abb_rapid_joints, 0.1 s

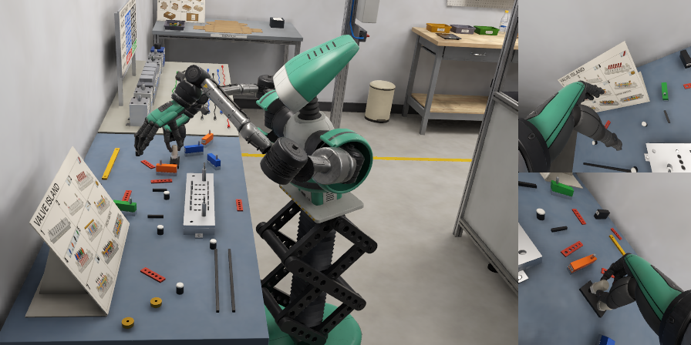R joints 96 114 -83 130 86 -55 14, 389 -409 77, 1 2 -100, 100 8 1, 7, tips 15 30 124, 17 61 125, 6 44 66, -9 40 58, -21 40 53. L joints 116 25 -70 84 70 -98 55, 569 54 302, 0 0 -100, -100 0 0, 96, tips 15 12 123, 21 -106 124, 4 -106 125, -13 -107 122, -28 -104 102. Torso joints 214. Base. Camera 925 1389 897, -40 -80 -44, -91 42 7
T_ROB_R: MoveAbsJ [95.9,114.4,-83.4,130.5,86.1,-55.1,13.8], vmax, fine, tool0;
T_ROB_R: g_MoveTo 7.3;
T_ROB_R: Set_thumb [14.6,30.3,124.0];
T_ROB_R: Set_index [16.6,61.2,125.0];
T_ROB_R: Set_middle [6.3,43.9,65.7];
T_ROB_R: Set_ring [-9.4,39.8,58.3];
T_ROB_R: Set_little [-21.2,39.7,53.1];
T_ROB_L: MoveAbsJ [115.9,24.9,-70.3,84.1,70.4,-98.3,54.6], vmax, fine, tool0;
T_ROB_L: g_MoveTo 96.0;
T_ROB_L: Set_thumb [15.1,12.0,123.1];
T_ROB_L: Set_index [21.1,-105.7,124.2];
T_ROB_L: Set_middle [4.0,-106.2,125.3];
T_ROB_L: Set_ring [-12.5,-106.9,121.5];
T_ROB_L: Set_little [-28.1,-104.4,102.2];
Set_torso [214.4];
Set_base [0.0,0.0,0.0];

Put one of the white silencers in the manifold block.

T_ROB_R: MoveAbsJ [96.0,114.4,-83.0,130.4,86.4,-55.5,13.8], vmax, fine, tool0;
T_ROB_R: g_MoveTo 0.0;
T_ROB_R: Set_thumb [16.8,47.2,119.5];
T_ROB_R: Set_index [18.4,46.7,119.8];
T_ROB_R: Set_middle [6.4,45.0,62.6];
T_ROB_R: Set_ring [-10.4,41.4,56.8];
T_ROB_R: Set_little [-21.1,40.4,52.1];
